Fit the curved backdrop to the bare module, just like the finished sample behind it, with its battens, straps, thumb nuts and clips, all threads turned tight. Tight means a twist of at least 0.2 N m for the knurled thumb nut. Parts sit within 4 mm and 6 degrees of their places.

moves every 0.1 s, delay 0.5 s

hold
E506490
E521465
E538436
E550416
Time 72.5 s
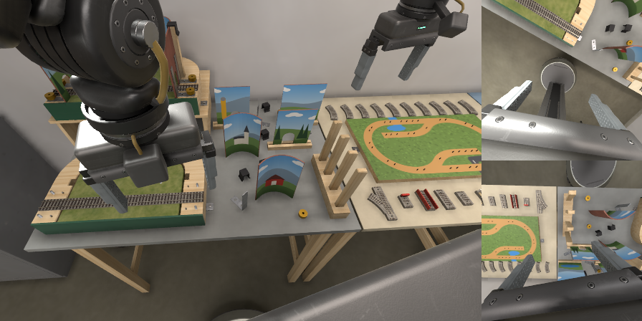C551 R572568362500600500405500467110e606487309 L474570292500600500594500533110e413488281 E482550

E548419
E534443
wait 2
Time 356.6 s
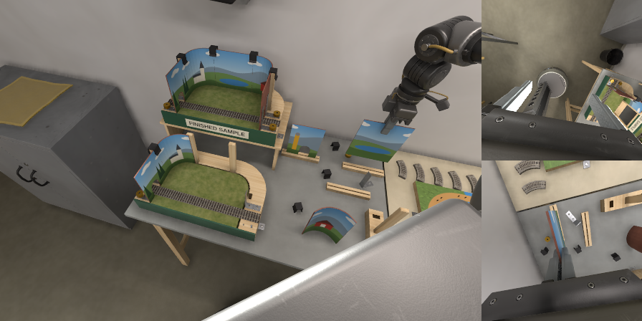C552 R612633386500600500473500404003e624546329 L381570254500600501519499598110e359500195 E477552

R437501481e474492522
R437502481e467492525
R436501482
R435500484
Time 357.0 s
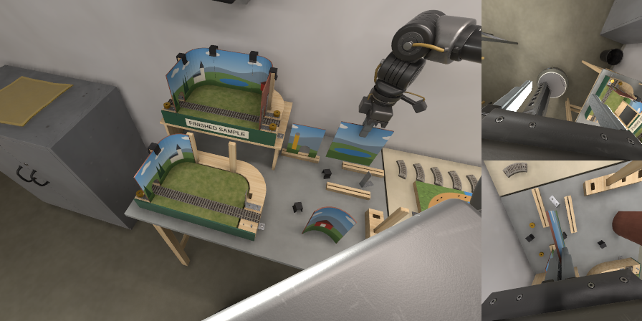C552 R589628377501600501473501404003e624543330 L380569254500600501519499598110e360500195 E477552

R435500486
R435501487
R436501488e445495522
R435500491e441494519
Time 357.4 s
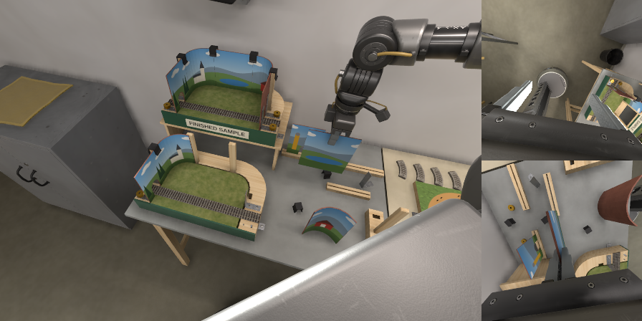C552 R563629368501600501473501404003e613540338 L381570254500600500519499598110e359500195 E477552

R435500493e435489515
R435500496e436492511
R436500501e436496506
R435500506
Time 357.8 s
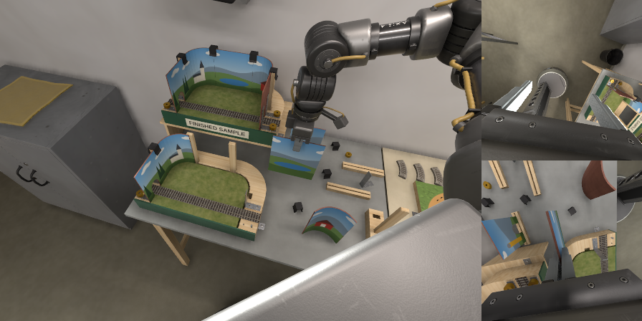C552 R536629362500600500473500404003e594538349 L381569254500600501519499598110e360500195 E477552

R437500511
R441500518
R446501524
R458505527
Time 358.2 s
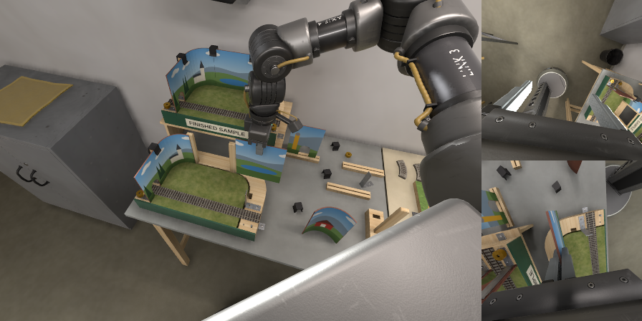C552 R508630359500600500473500404003e567535355 L381570254500600501519499598110e360500195 E477552

R469509527
R484517524
R497521520
R504520515
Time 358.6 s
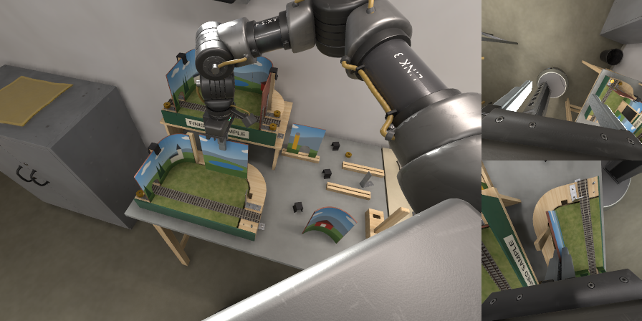C552 R482630364500600500473500404003e540536354 L381569254500600501519499598110e360500195 E477552

R505514510
R503507504
hold
R500499500
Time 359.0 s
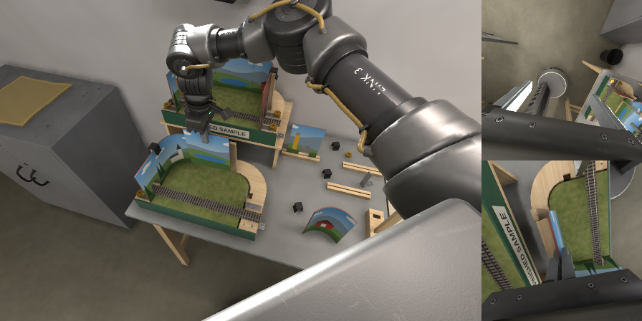C552 R471635374500600500473500404003e523542350 L381569254500600501519499598110e360500195 E477552

hold
R501500501
R502501502499500501500
R502501504
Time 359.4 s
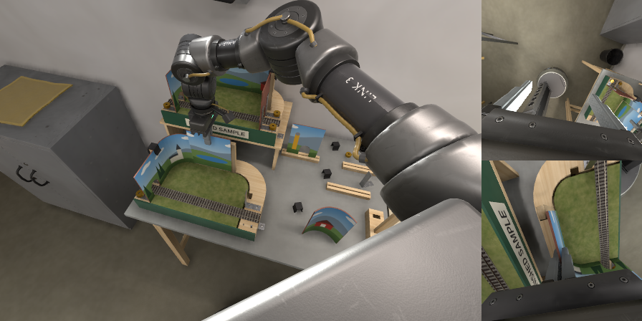C552 R471640378500600500473500404003e521547349 L381569254500600501519499598110e360500195 E477552

R501502504
R500504502
R500505500500501500500
R500506500
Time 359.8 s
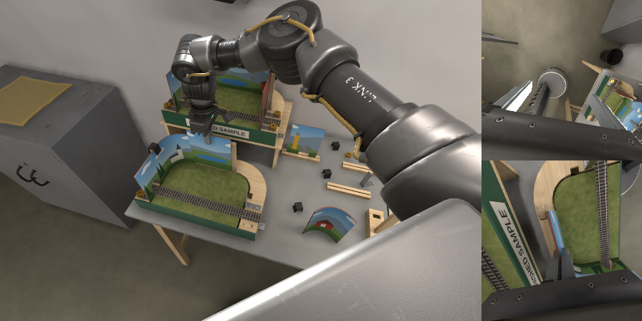C552 R472640378500600500473500404003e521547349 L381569254500600501519499598110e360500195 E477552

R501506500
R501506500
R501500500
hold
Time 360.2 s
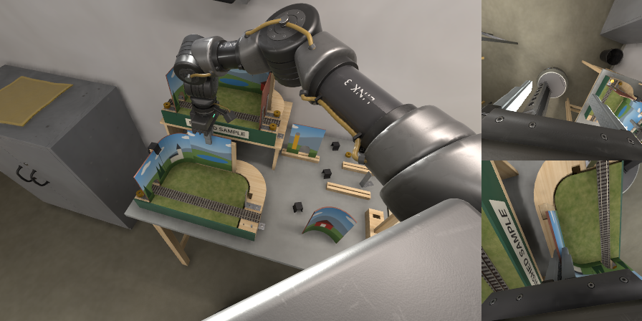C552 R472641379499600499474499404003e521548349 L381569254500600501519499598110e360500195 E477552

hold
hold
hold
hold
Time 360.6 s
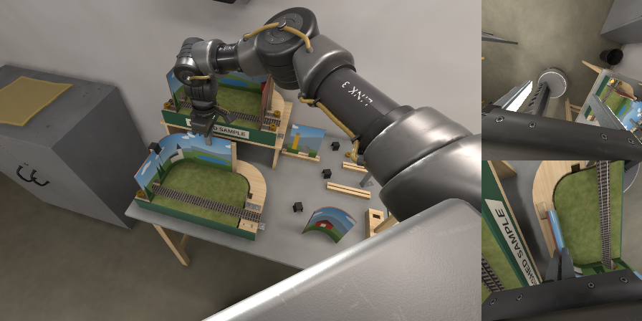C552 R472642379499600499473499404003e520549350 L381569254500600501519499598110e360500196 E477552

R500497500
R500494500
hold
R501498500
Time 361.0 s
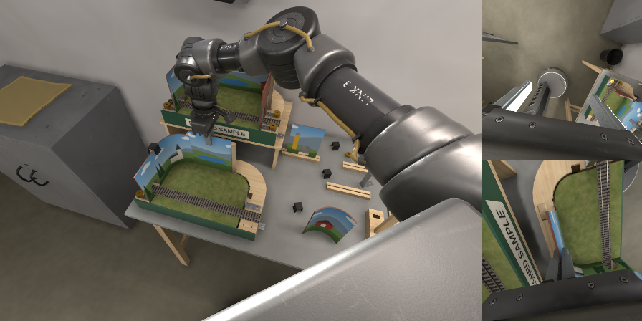C552 R472642379499600499473498404003e521549349 L381569254500600501519499598110e360500195 E477552

hold
hold
hold
R500501500501500500500
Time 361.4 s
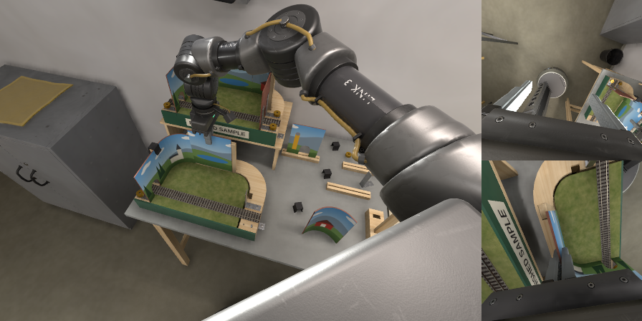C552 R472641379499600499473499404003e521548349 L381569254500600501519499598110e360500195 E477552

R500502500
R501503500501500499500
R501504500
R500506500
R500506500
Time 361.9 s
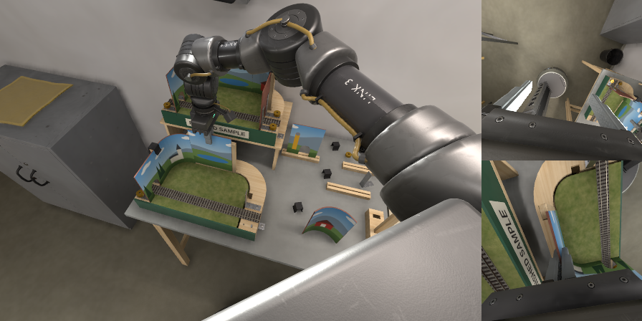C552 R472641379499600499473499404003e521548349 L381569254500600501519499598110e360500195 E477552

R500505500
R500505500
R500506500
R501506500
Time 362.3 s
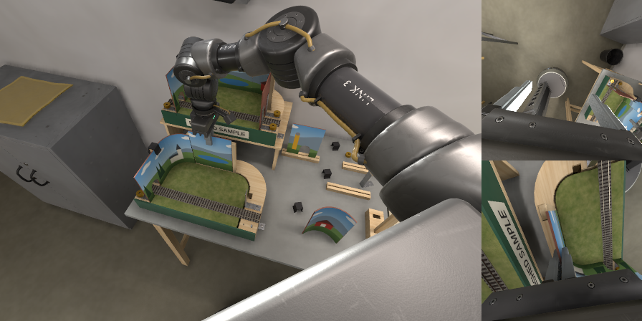C552 R472643379500600500473500404003e521549349 L381569254500600501519499598110e360500195 E477552

R500506500
R500505500
R500504500
R500500500
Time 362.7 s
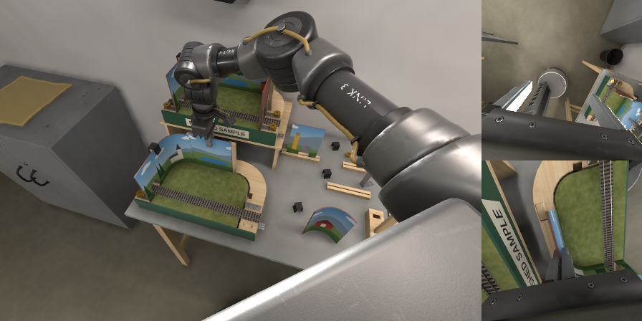C552 R472645379500600500473500404003e520551349 L381569254500600501519499598110e360500195 E477552

hold
hold
hold
hold
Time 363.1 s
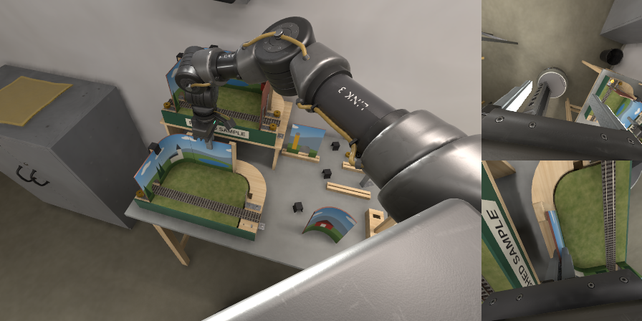C552 R472647379500600500473500404003e520553349 L381569254500600501519499598110e360500195 E477552

hold
R501500500500500500514
hold
hold
hold
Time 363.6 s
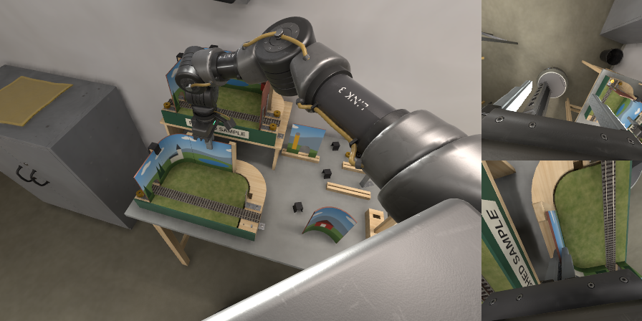C552 R472647379500600500473500404003e520553349 L381569254500600501519499598110e360500195 E477552

hold
hold
hold
R500493500
R500485500
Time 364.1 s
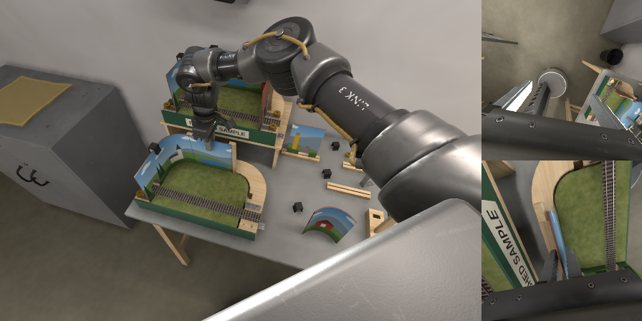C552 R472647379500600500473500404017e520553349 L381569254500600501519499598110e360500195 E477552

R501476500
R501472498
R501476492500502500500
R503485483500505500500
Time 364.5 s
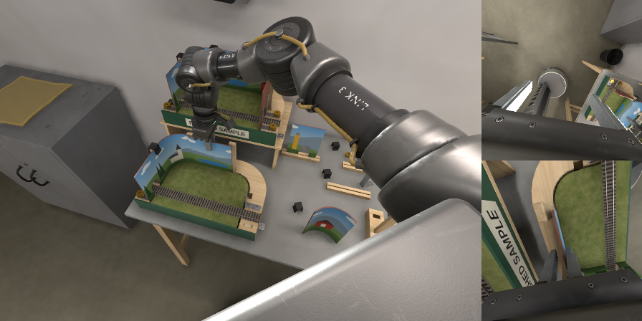C552 R472647379500600500473500404017e520553349 L381569254500600501519499598110e360500195 E477552

R507496472500509500500
R513504463500512500500
R525512459499514500500e533505509
R537516461499515500500e538500509
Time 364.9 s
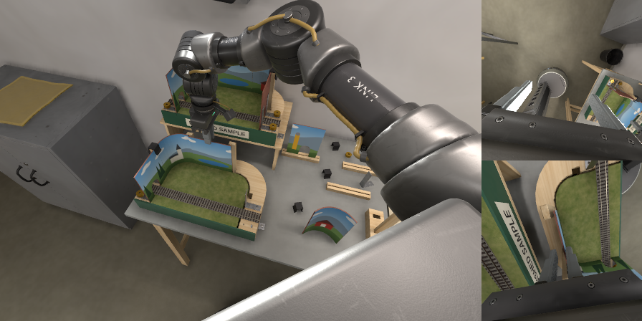C552 R472637379500600500473500404017e522547350 L381569254500600501519499598110e360500195 E477552

R547519467499517500500e543502508
R553520475499517500500
R557521484499517500500
R559520492499517500500
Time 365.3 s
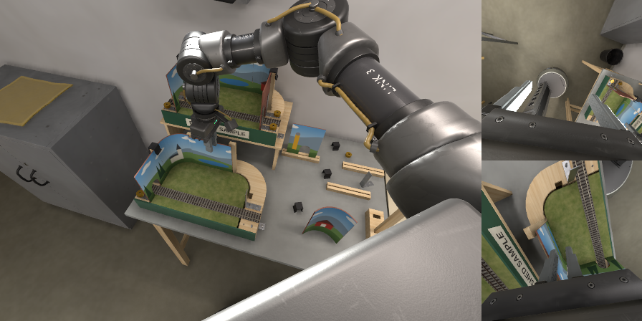C552 R476636366500600501459501409017e530545352 L381569254500600501519499598110e360500195 E477552

R560520497499517500500
R559520500500517499500
R558519504500517499500
R557519506500517500500
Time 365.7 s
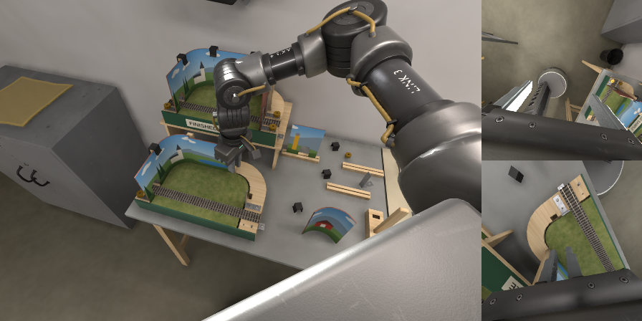C552 R496645354500600501439500421017e548547356 L381570254500600501519499598110e360500195 E477552

R553518507500516500500
R548516508500514500500
R538513507500511500500
R530510506500508500500
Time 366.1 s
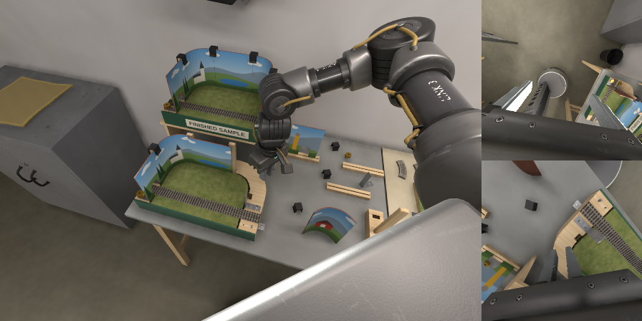C552 R521653354500600500421500438017e571554356 L381570254500600501519499598110e359500195 E477552

R521507505500506500500
R514504504500505500500
R507502502
hold
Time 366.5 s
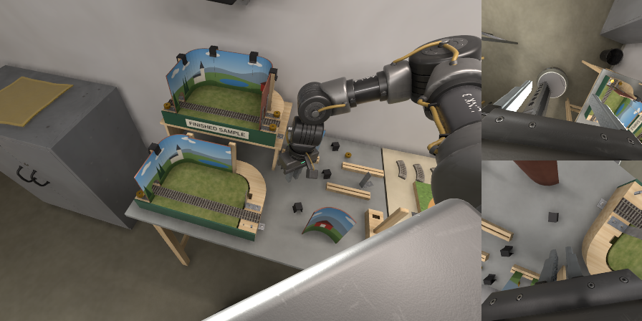C552 R542660357500600500410500457017e591559350 L380570254500600501519499598110e359500195 E477552

hold
hold
hold
hold
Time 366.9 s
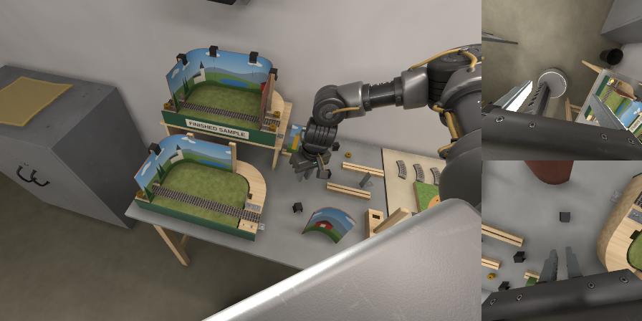C552 R550663359500600500406500465017e600560346 L381570254500600501519499598110e359500195 E477552

hold
R499500499
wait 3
B504500496
B515500485
B530499468
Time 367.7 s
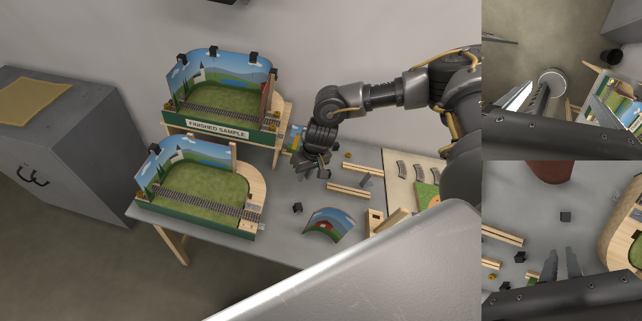C552 R550663359500600500406500465017e600560346 L381570254500600501519499598110e359500195 E477552

R500502505 L499501507 B543498453
R500504507 B553497444
L500501510 B557497440
R502502502 B557497441
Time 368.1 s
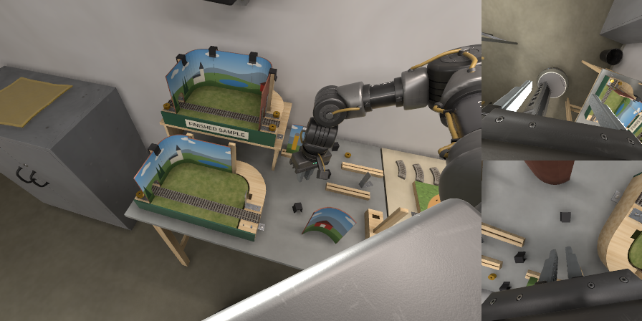C552 R550663359500600500406500465017e599561347 L380570254500600501519499598110e360500195 E477552

B550497448
L503498494 B539498459
R501497495 B525499474
R499497496 L501499493 B510499490
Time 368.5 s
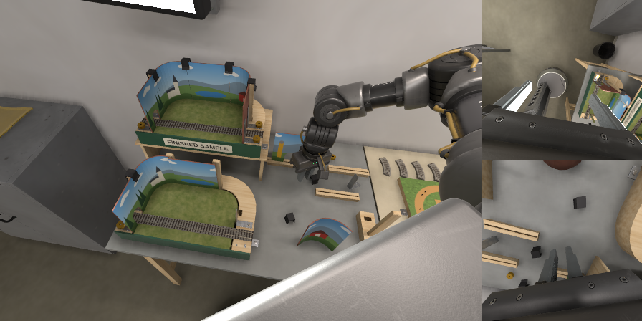C552 R551663359500600500406500465017e599560346 L381570254500600501519499598110e362500189 E477552

L499499492
R499497496
hold
L501500502
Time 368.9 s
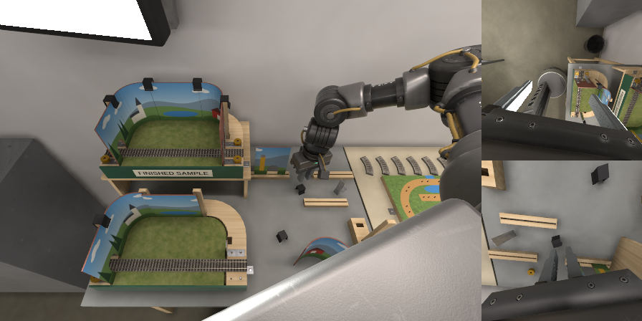C552 R551664358500600500406500465017e600560344 L381570254500600500519500598110e361500191 E477552

hold
hold
hold
hold
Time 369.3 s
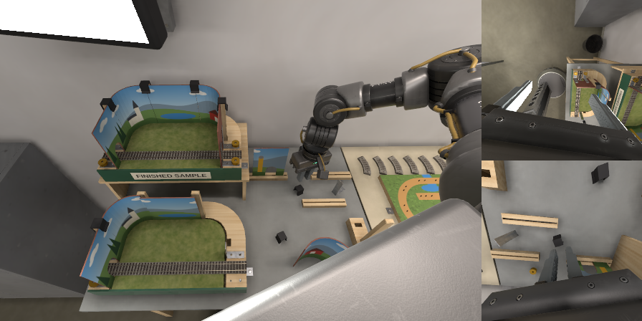C552 R550663360500600500406500465017e600561347 L380570254500600501518499598110e360500196 E477552

hold
B500500500
E508500
E525500
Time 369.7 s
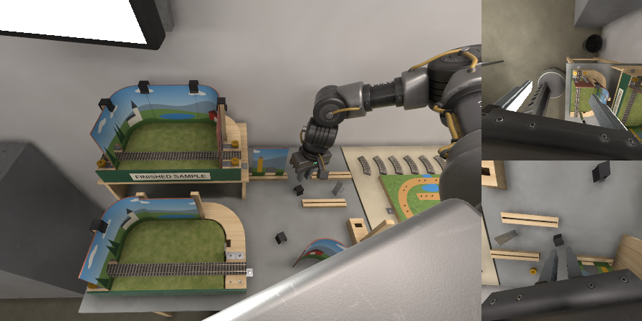C552 R550663359500600500406500465017e600560345 L381570254500600500519500598110e359500194 E477552

E538500
E536500
hold
hold
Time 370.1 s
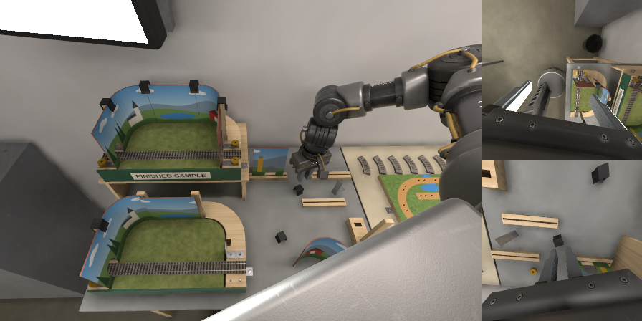C552 R550663359500600500406500465017e600561346 L381570254500600501519499598110e360500196 E477552

hold
hold
hold
hold
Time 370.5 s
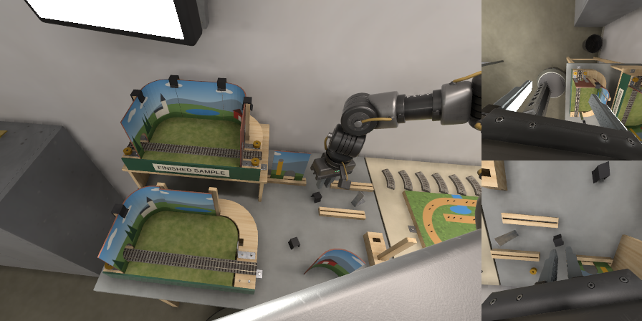C552 R567663351500600500402500478017e615560332 L385570270500600501532499595110e356500215 E485552

R500499500500499500500
R501494505500496500500
R502488512500491500533
R503480522500484500500
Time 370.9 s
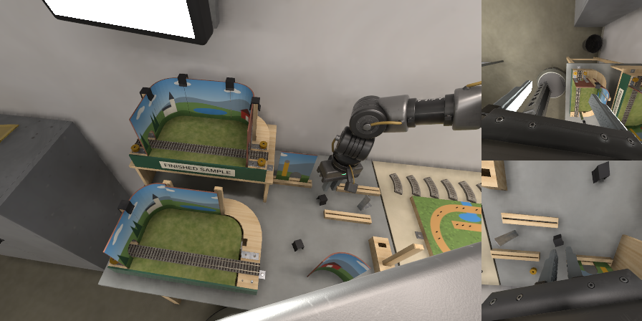C552 R570663350500600500402500480017e617560329 L386570272500600500534499594110e356500218 E486552

R504473531500476500500
R504466542500468500500
R503465548500463500500
R498473551501460500500e473478517
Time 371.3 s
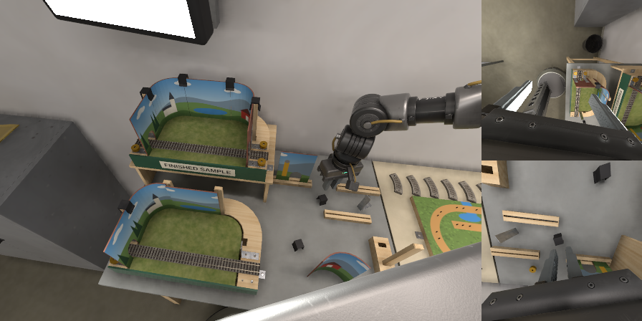C552 R570662351500600500403500476017e617560329 L386570272500600501534499594110e356500218 E486552

R494489549501461500500
R488508544501464499500
R482526536500469499500
R476542525500472499500
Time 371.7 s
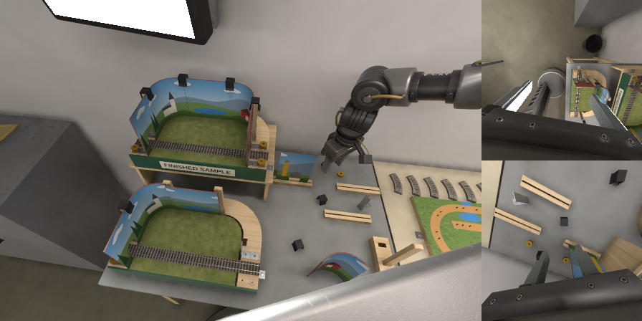C552 R571650366499600500419499442050e615553331 L386570272500600501534499594110e356500218 E486552

R474553516501475500500
R480556508501482500500
R490554502501491500500
R496547499501497500500
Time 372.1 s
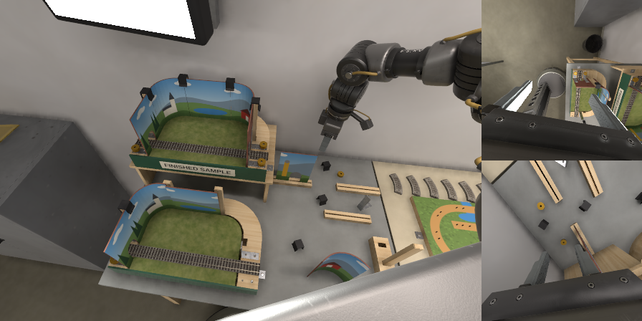C552 R568648385499600500460500408050e601549339 L386570272500600501534499594110e356500218 E486552

R500540498
R501528499
R501518499
R500509499
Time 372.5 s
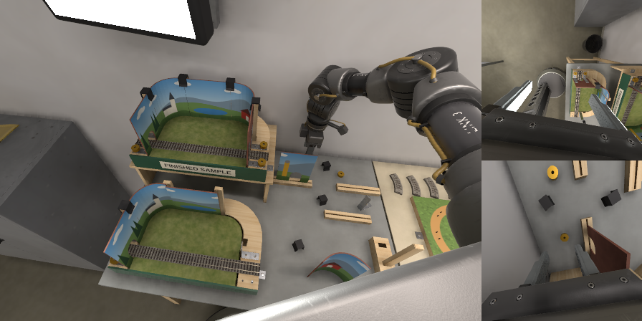C552 R559668391500600499489499401050e582562344 L386570272500600501534499594110e356500218 E486552

R500504499
hold
hold
hold
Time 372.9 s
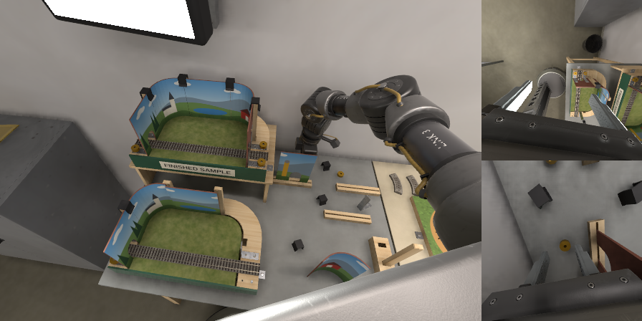C552 R558683391500600500491500400050e574575343 L386570272500600501534499594110e356500218 E486552

hold
R500505500
R500510500
R499514500
R499513500
R500508500
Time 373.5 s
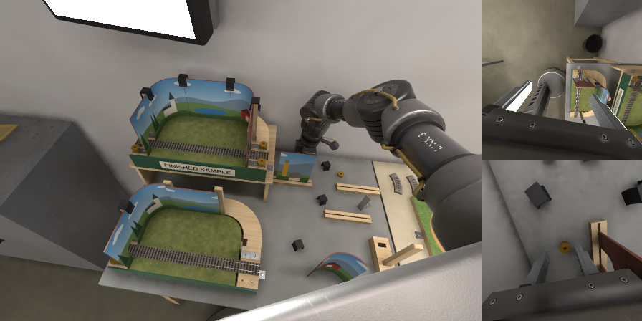C552 R558685391500600500491500400050e574577343 L386570272500600501534499594110e356500218 E486552

hold
hold
R500500499500500500460
R500500500500500500460
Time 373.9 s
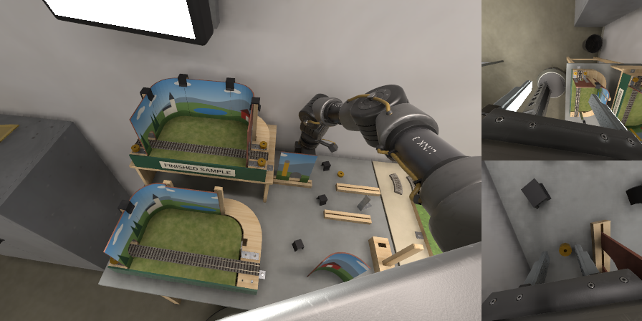C552 R558688391500600500490500400050e571581342 L386570272500600501534499594110e356500218 E486552

R500500500500500500460
R500500500500500500468
hold
hold
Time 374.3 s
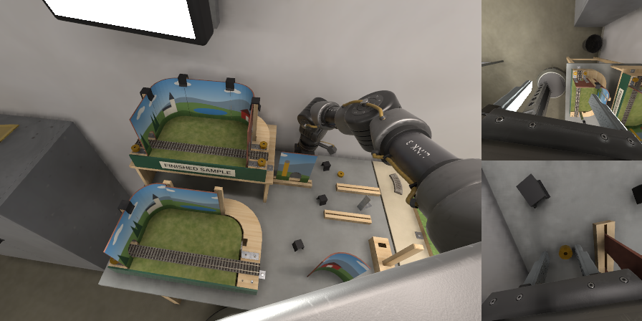C552 R558690391500600500491500400050e570582341 L386570272500600501534499594110e356500218 E486552

R500499500
R500494500
R500486500
R501476500
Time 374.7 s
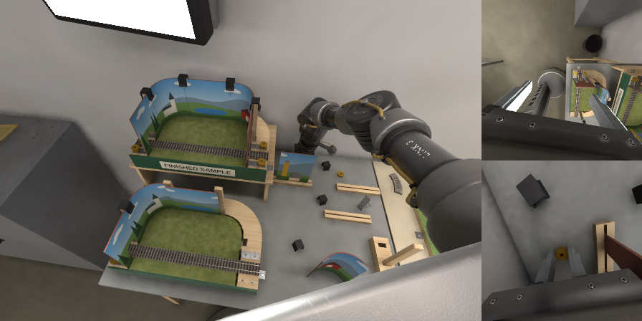C552 R558690391500600500491500400024e570583341 L386570272500600501534499594110e356500218 E486552

R500468500
R500465499
R500465499
R500473500
R500482500
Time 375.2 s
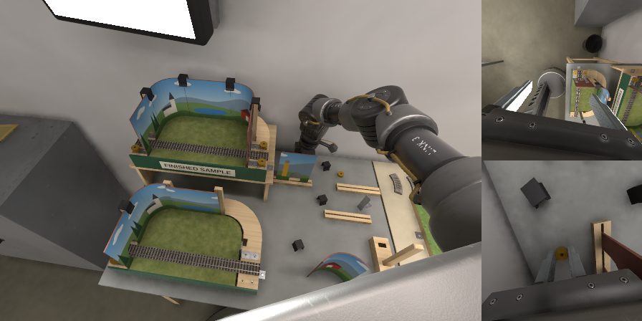C552 R558686391500600500491500400024e572580342 L386570272500600500534499594110e356500218 E486552

R500491499
hold
hold
hold
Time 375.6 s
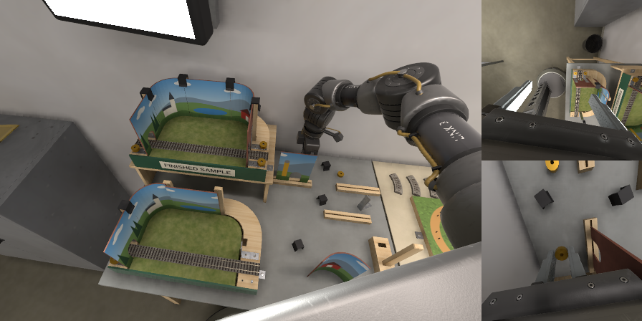C552 R558672391500600501491501400024e579569344 L386570272500600501534499594110e356500218 E486552

hold
R504496496500494500500
R509491491500486500500
R517487482500474500500
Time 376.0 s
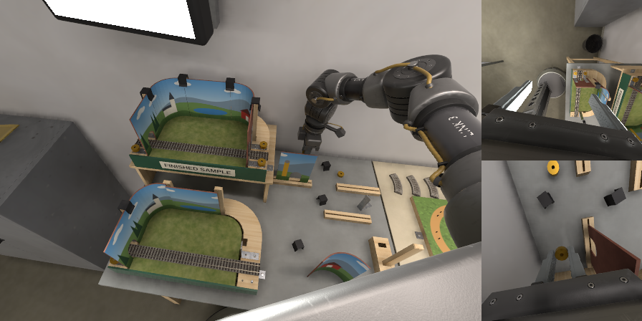C552 R558669391500600500491500400024e581565344 L386570272500600501534499594110e356500218 E486552

R522486474500463501500
R524490468500456501500
R523496464500453500500e539490484
R519499461500452500500e536496484
R514500459500451500500e534499482
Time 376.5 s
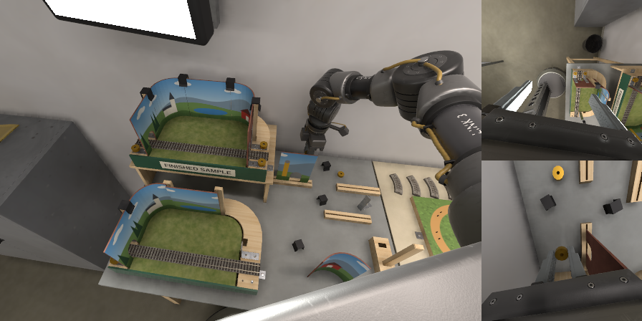C552 R561667388500600500505500400024e585563343 L386570272500600500534499594110e356500218 E486552

R507500459500452500500e529503483
R502501457500452500500e526507483
R495501457499451500500
R489500459500452500500
